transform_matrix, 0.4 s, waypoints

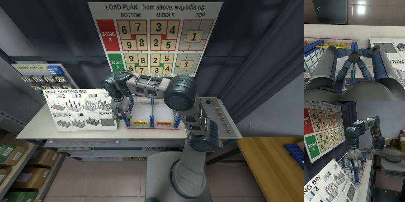R 360 343 1010, 0 0 -100, 67 74 0, 30, tips 0 -25 158, 25 0 157, 0 24 157, -25 0 157. Base. Camera 18 165 1551, 65 1 -76, 2 -100 0
matrix: -0.738 0.675 0.002 0.360 0.675 0.738 0.003 0.343 0.000 0.003 -1.000 1.010; gripper: 0.030; thumb: 0.000 -0.025 0.158; index: 0.025 0.000 0.157; middle: 0.000 0.024 0.157; ring: -0.025 0.000 0.157
base: 0.000 0.000 0.000

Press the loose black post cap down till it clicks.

matrix: -0.738 0.675 0.002 0.360 0.675 0.738 0.002 0.343 0.000 0.003 -1.000 1.012; gripper: 0.039; thumb: 0.000 -0.029 0.157; index: 0.029 0.000 0.156; middle: 0.000 0.029 0.157; ring: -0.029 0.000 0.157
